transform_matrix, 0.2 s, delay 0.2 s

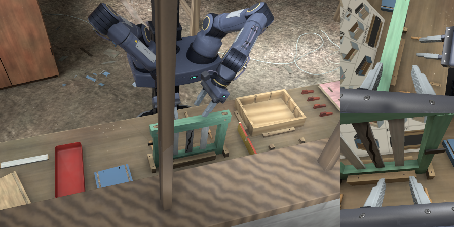R 503 -157 131, 76 -1 -65, -1 -100 0, 44. L 579 -58 269, 5 -48 -88, -99 -13 2, 54. Base. Camera 1387 -418 1143, -67 20 -72, 27 96 1
right matrix: 0.654 -0.014 0.756 0.503 -0.007 -1.000 -0.013 -0.157 0.757 0.003 -0.654 0.131; gripper: 0.044
left matrix: 0.124 -0.991 0.050 0.579 -0.867 -0.132 -0.481 -0.058 0.483 0.016 -0.875 0.269; gripper: 0.054
base: 0.000 0.000 0.000

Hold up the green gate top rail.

right matrix: 0.584 -0.015 0.812 0.506 -0.010 -1.000 -0.011 -0.145 0.812 -0.002 -0.584 0.142
left matrix: -0.003 -1.000 -0.009 0.601 -0.867 0.007 -0.498 -0.090 0.498 0.006 -0.867 0.240; gripper: 0.051
